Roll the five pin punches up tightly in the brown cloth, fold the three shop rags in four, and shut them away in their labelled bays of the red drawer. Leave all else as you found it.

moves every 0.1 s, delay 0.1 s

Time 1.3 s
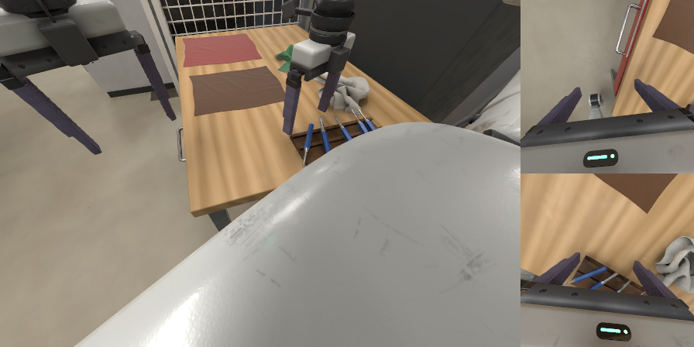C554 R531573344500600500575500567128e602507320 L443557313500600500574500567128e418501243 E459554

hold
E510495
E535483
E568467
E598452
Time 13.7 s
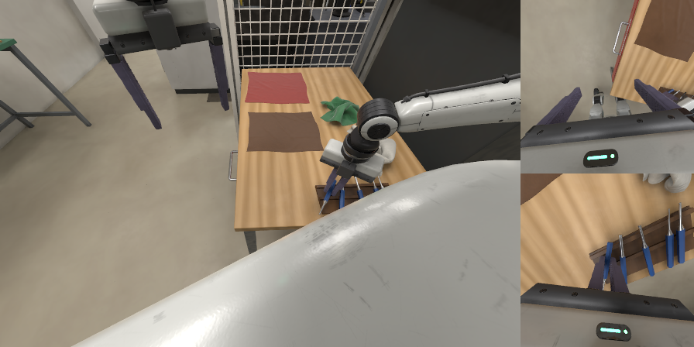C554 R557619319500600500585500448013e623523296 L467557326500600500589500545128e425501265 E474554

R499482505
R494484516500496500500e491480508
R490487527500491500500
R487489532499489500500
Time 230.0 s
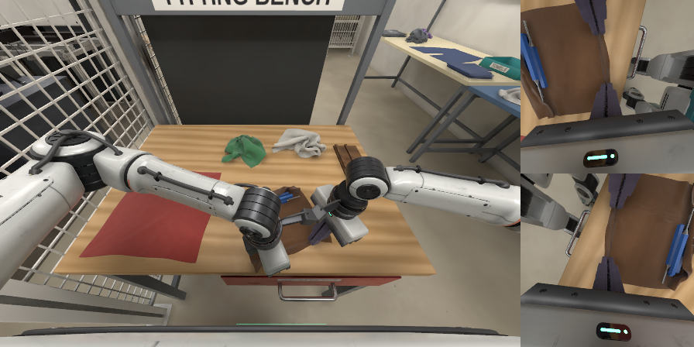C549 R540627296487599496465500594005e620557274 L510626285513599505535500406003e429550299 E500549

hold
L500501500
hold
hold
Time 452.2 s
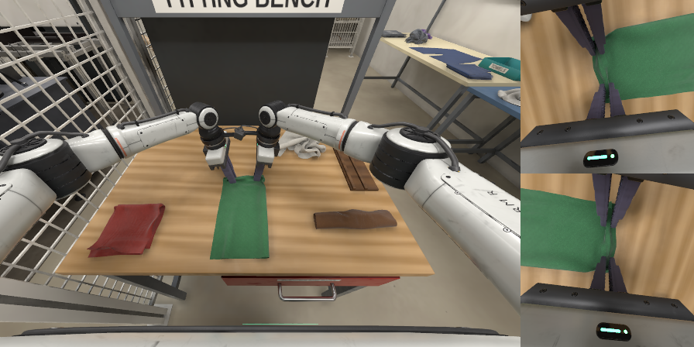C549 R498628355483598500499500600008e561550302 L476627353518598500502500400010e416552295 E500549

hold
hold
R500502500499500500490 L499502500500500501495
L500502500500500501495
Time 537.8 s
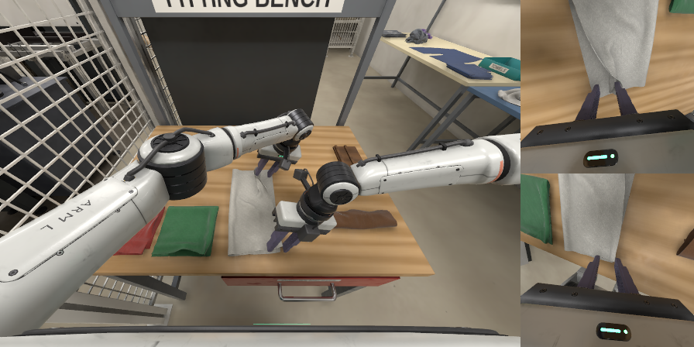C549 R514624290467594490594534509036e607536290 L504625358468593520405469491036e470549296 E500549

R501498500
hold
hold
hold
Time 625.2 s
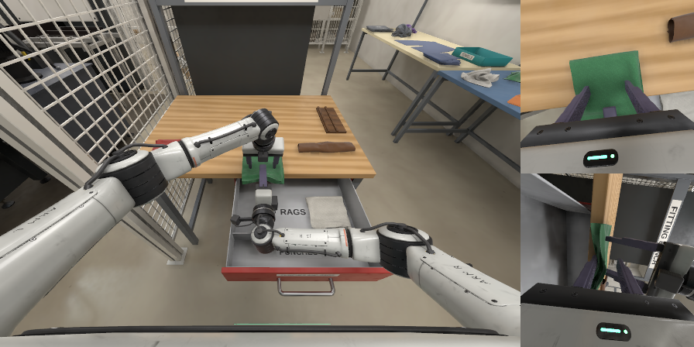C549 R504623360499511599500401511045e574591279 L503626370499594535600500501084e446559298 E500549

hold
hold
R500501500500500500494
R500503500500500500487
R500504500
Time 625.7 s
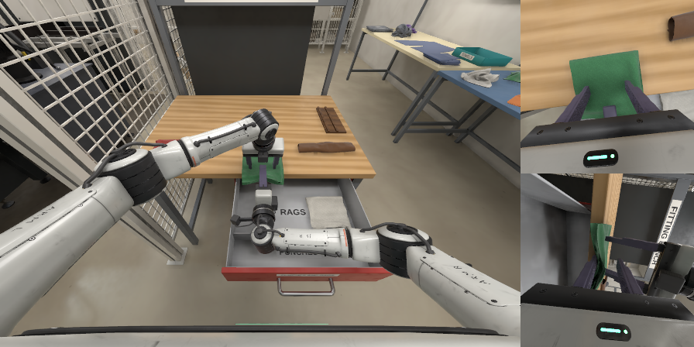C549 R504624360499511599500401511045e574591279 L503627370499594535600500501084e446559298 E500549

R500504499500500500480
R500504499
R500504500500500500492
R500504500
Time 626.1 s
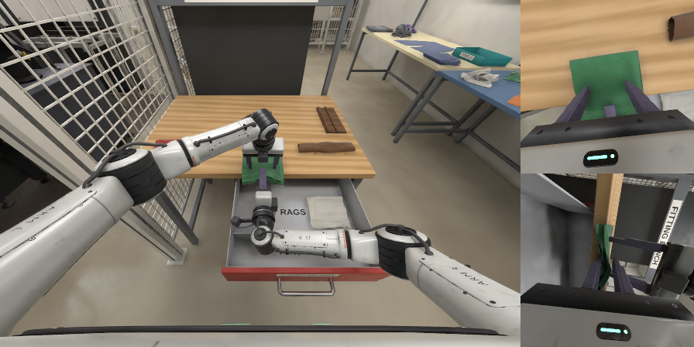C549 R504625360499511599500401511025e574592278 L503627370499594535600500501084e446559298 E500549

R500504499500500500491
R500503499500500500491
R500503500500500500495
R500504500500500500495
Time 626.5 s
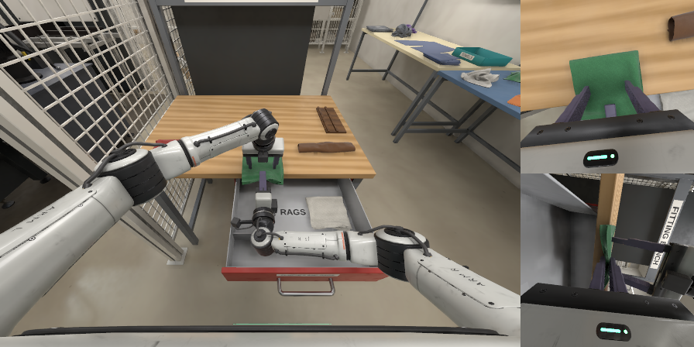C549 R504627360499511599500401511010e573593278 L503627370499594535600500501084e446559298 E500549

R500505500
R500503500
hold
R500501500500500500490
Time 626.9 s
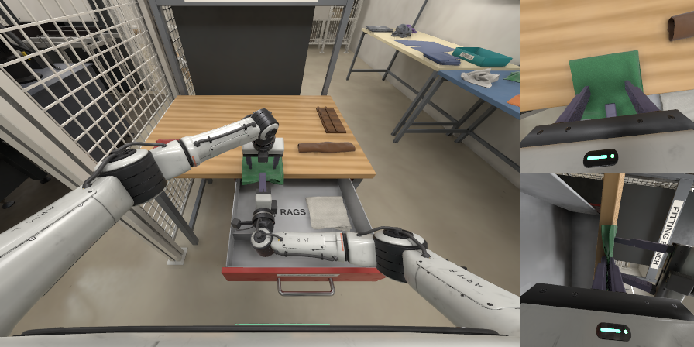C549 R504628360499510599500401511005e573593278 L503627370499594535600500501084e446559298 E500549

hold
hold
hold
L500489500
R500500499 L497478500
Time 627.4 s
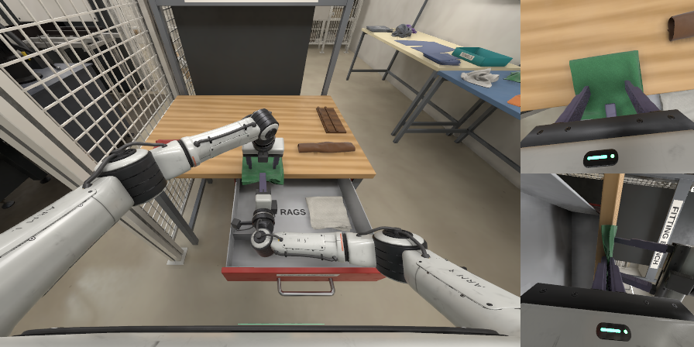C549 R504628360499510599500401510005e572593277 L503627370499594535600500501084e446559298 E500549

R500497497498500500500 L482480505
R500495495496500499500 L465488509
R500493495495500499500 L457491511501500500500
R500492495495500500500 L457492510
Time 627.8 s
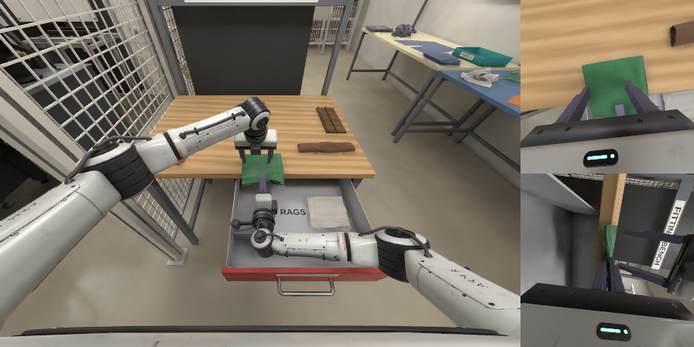C549 R504627358499513599500401513004e574593278 L495619371499594535600500501084e439556299 E500549

R500492495496500501500 L458493510501500500500e467495496
R500493495496500500500 L457493510501500500500e469494496
R500493494496500500500e505495505 L457492510501499500500e471495494
R500492494495500500500 L458492510501499500500
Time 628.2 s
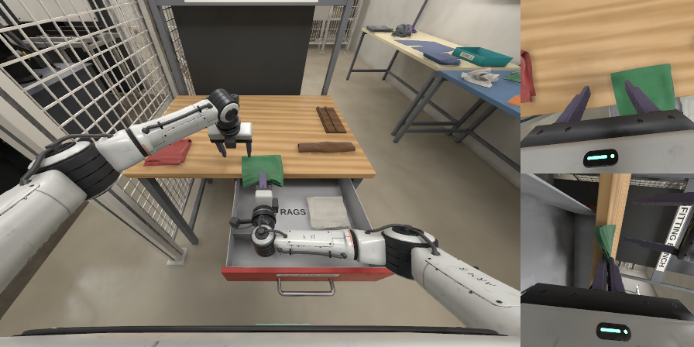C549 R504624356498520598499402520004e577591278 L476616375499593536600500501084e424555297 E500549

R502492494493500500500 L457495510501500500500
R505492493492500500500 L455499509
R506492492492500500500 L455500509501500500500
R506491492491501500500 L455500509
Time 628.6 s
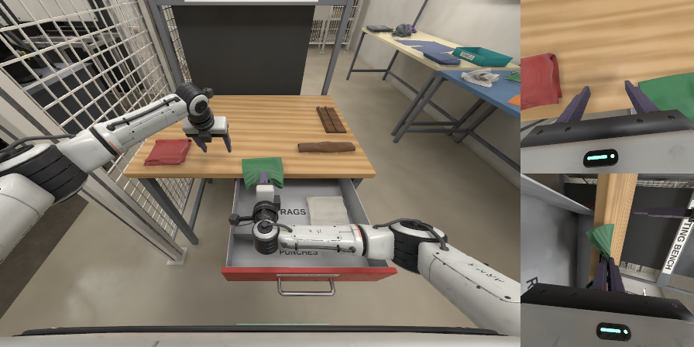C549 R505620353498530595499405530004e580589280 L457613379500593538600500501084e413554293 E500549

R506491492491501500500 L455500509501500500500
R506491492491500500500 L455500509e482495491
R506491492491500500500 L455500509501500500500
R506491492491500500500 L455500509
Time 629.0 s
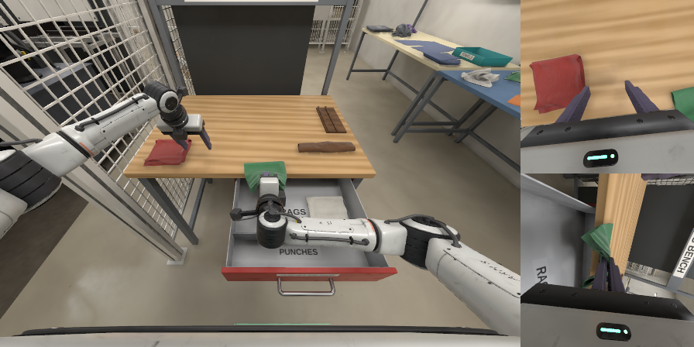C549 R508616349498543590499410543004e583586281 L437613383500592539600500501084e404553289 E500549

R506491492491500500500 L455501508501499501500
R508493493491500500500 L457500508
R516500498493501500500 L467501507501500500500
R524508503495501500500 L479503506
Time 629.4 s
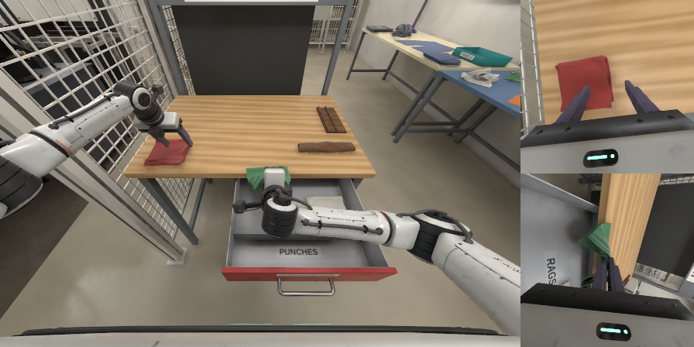C549 R511612346498555584499416555004e586583283 L417613387499592540600500502084e400552287 E500549

R528511506496500500500 L484505505501500500500
R528511506497500500500 L485504505
R528512506497500500500 L483504504501500501500
R528512506496500500500e524490491 L484504504
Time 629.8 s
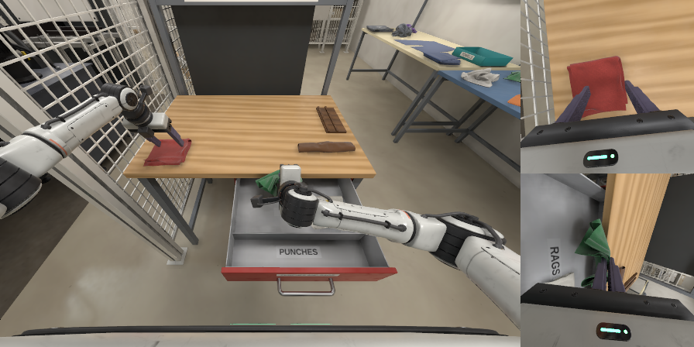C549 R522616348499560580499420560004e596581279 L408615389500591541600499501084e400552287 E500549

R528511505496500500500e523489492 L484504504501499500500
R526511505497500500500 L486504505
R516513505498500500500 L491502503
R505515506 L497500501
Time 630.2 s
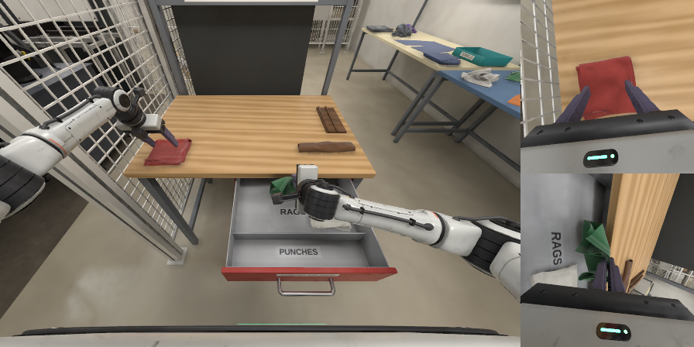C549 R534621350499564577499423564004e606577275 L401617391500591542600500502084e401553287 E500549

R500516505
R499516505
R499517505
R500516504
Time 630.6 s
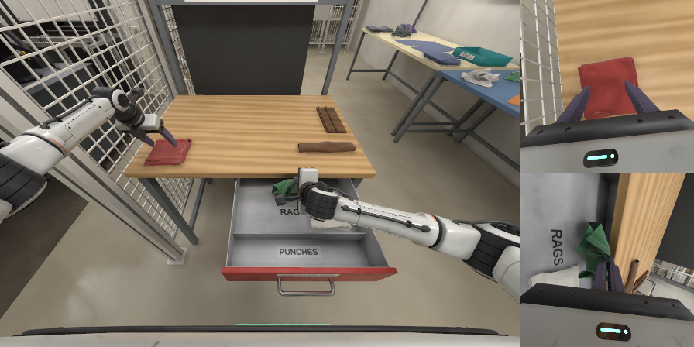C549 R536628353499564577499423564004e606579274 L401617391500591542600500502084e401552288 E500549

R501513499499500500500
R500511495
R500510493498500500500
R500510492
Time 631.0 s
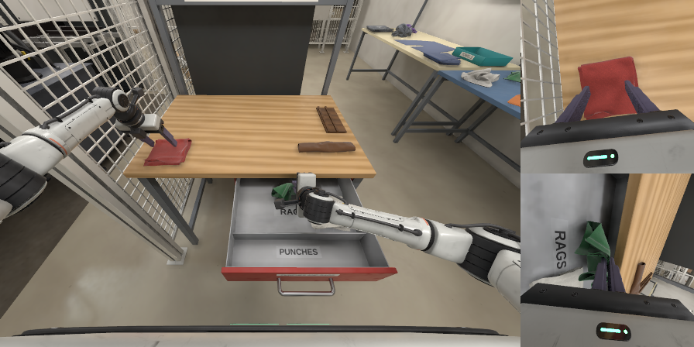C549 R535635353499565576499424565004e605581273 L401617391499591542600500502084e401552287 E500549

R500510492498500500500
R500509493
R500506495
hold
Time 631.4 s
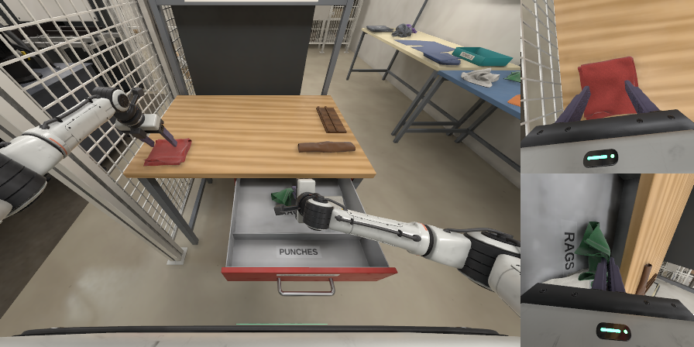C549 R535639350499567575499425567004e605583271 L401617391499591542600500502084e401552287 E500549

R500500500
hold
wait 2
R500505495498500500500 L500506501
R500510490496500500500 L501513502
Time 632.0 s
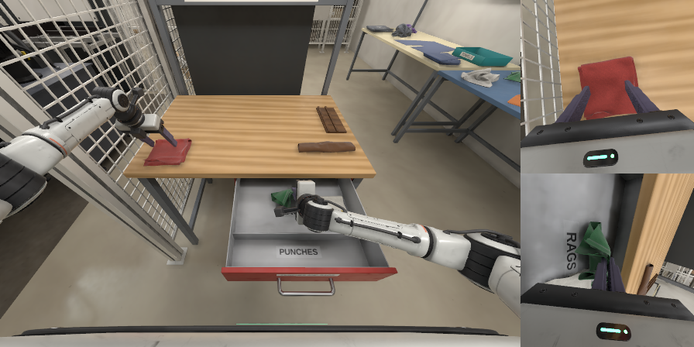C549 R536639349499567575499425567004e605583271 L401617391499591542600500502084e401552287 E500549

R500512488496500500500 L502516502
R500511489497500500500 L502514503
R500508491497500500500 L500510501
R500506494 L501506500
